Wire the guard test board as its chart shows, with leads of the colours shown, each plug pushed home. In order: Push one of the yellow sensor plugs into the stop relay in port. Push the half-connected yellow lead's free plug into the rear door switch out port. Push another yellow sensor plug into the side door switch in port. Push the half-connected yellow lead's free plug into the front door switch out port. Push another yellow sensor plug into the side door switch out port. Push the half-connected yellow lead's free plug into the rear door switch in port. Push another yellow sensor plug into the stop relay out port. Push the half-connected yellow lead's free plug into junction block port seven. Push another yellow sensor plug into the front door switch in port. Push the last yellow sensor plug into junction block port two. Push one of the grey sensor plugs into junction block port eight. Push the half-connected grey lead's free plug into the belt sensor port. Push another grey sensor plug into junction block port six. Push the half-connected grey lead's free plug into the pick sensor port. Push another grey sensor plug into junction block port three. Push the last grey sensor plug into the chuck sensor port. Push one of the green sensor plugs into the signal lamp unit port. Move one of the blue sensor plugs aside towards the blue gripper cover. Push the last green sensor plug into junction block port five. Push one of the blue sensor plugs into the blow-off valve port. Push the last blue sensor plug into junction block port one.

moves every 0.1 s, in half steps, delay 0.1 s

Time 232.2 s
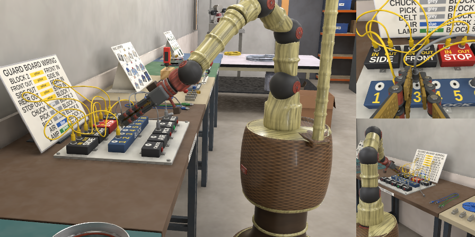C515 R451591580421561511513499599012e572490630

R500516504
R504508502
R504506502
R502506501
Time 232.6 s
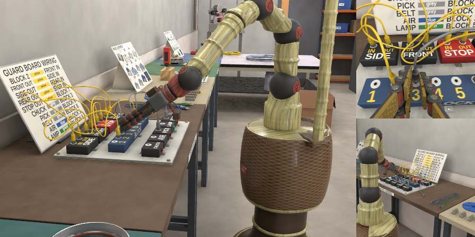C515 R451595580421560511514499599012e571492629

R501510503
hold
hold
hold
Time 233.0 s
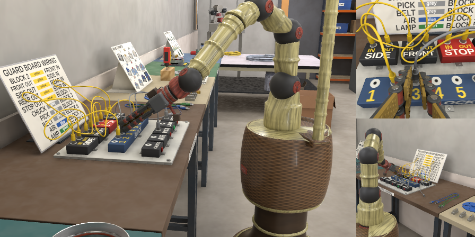C515 R451596580420559511514499599012e571493628

R504512502
R504520502
R504526502499500497500
R504528502
R504526502
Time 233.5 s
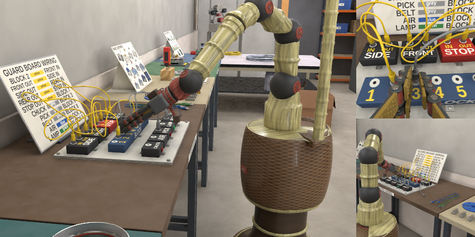C515 R451597580420559512514500599012e570494627

hold
R503512504
R501504503
R500498504
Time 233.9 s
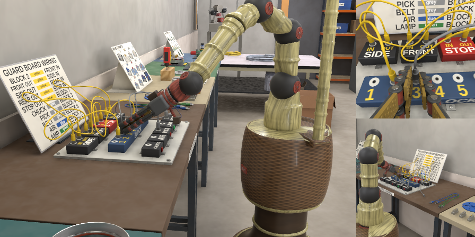C515 R451598580420558512514500599012e570494627

R500496504
R500494504
hold
hold
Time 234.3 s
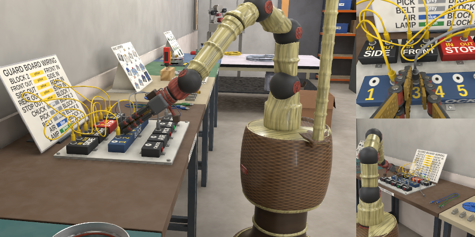C515 R451597580421560511514500599012e570493628

R501494503500500500512
hold
hold
hold
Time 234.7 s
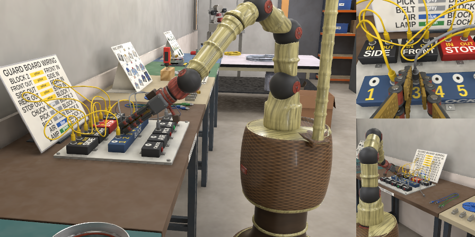C515 R451597580422561511514500599012e570493628

hold
R503498504
hold
hold
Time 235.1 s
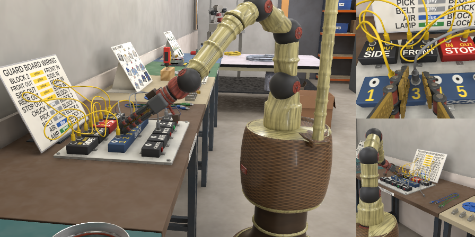C515 R451597580421561511514500599024e570493628

R506492501
R516484500
R528468499
R538452498
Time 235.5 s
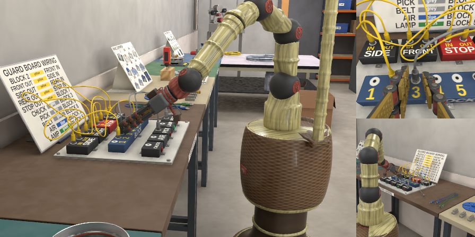C515 R452596580421561511514499599024e571492628

R538440498504502497500
R530432496508502489500
R518432496513504480500
R510436499515504476500
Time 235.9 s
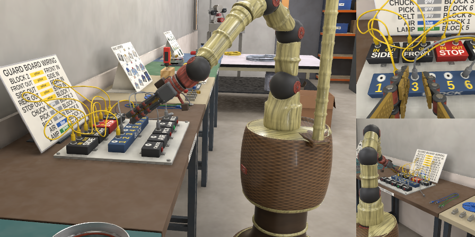C515 R459585579423562513514496599024e577486631

R508444511516504475500
R511446526515502472500
R512454545516502467500
R510464560517500466500
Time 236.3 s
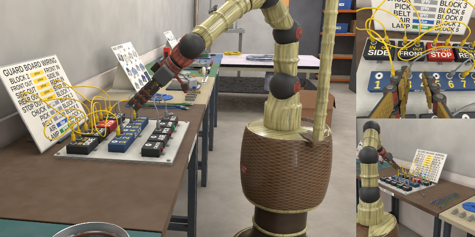C515 R461574581435573522515483597024e577481631

R506480572516500463500
R505490578514498462500
R504496580510496460500
R506498581509494459500
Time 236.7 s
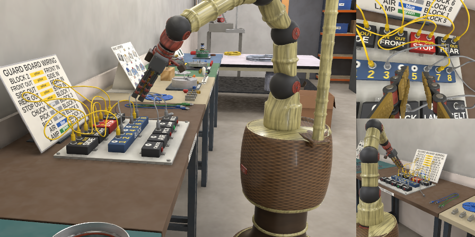C515 R462569594454584530508470595024e574478634

R506498581509492459500
R506500581508490461500
R504500580505488462500
R504500580503486461500
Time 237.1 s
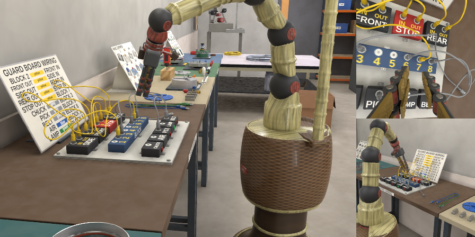C515 R463570610477591533493464593024e568478638

R504500580501484462500
R504502580499484461500
R505502578498482462500
R504500575497482464500
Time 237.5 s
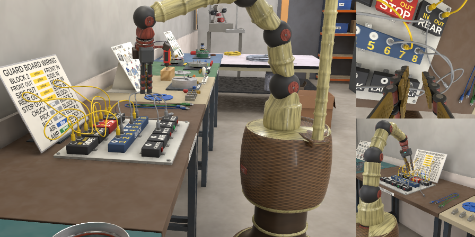C515 R464570626499595532473469591024e560480642

R505500574497480464500
R506500572496480466500
R506504572496478466500
R506502572495478468500
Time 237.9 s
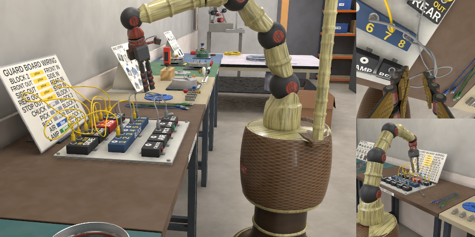C515 R464571640519593531454481587024e551484646

R506502572493478467500
R505502569493478467500
R506504567493478467500
R507506566492478468500
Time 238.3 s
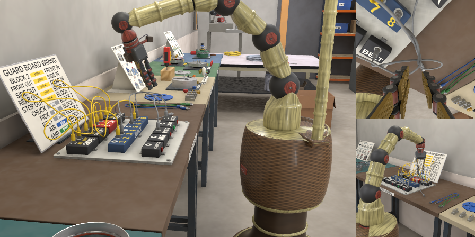C515 R465572654536588530438498579024e543489651

R510516565492478468500
R513528560492478468500
R513540543493480471500
R514552521495486479500
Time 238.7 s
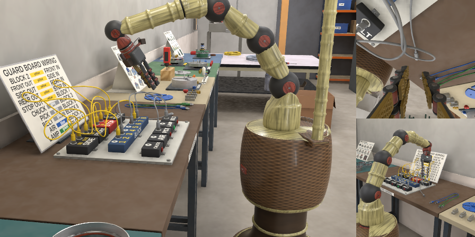C515 R467576667551580531429518568024e534495656

R513546505497492489500
R511524501
R504500500
hold
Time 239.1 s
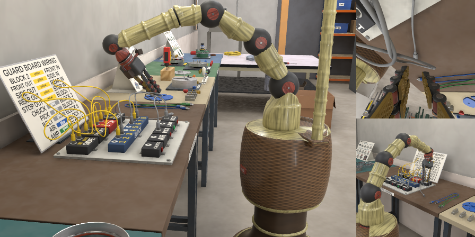C515 R469584670557576533427528562024e530500656

hold
hold
hold
R504496502
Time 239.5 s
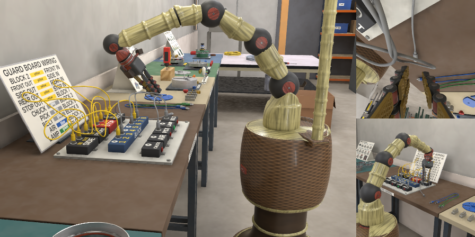C515 R469584670556576533427528562024e530499656

hold
hold
R502498501
hold
R504498502
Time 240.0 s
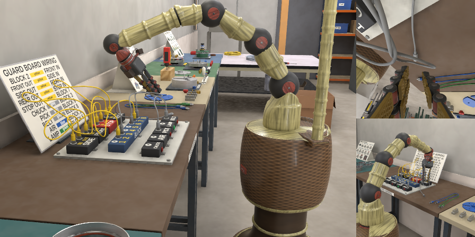C515 R469584670556576533426528562024e531499656

R518498508
R534502517
R549510523
R556520526
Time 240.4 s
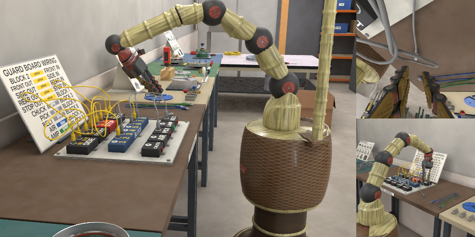C515 R472585672556576533426528562024e533497657

R551536523
R540550519501500498500
R523562513
R511566506
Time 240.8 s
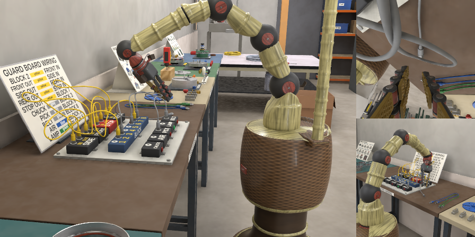C515 R482592677556576533427528562024e538494659

R505558503
R502544501
R503530499
R505520496
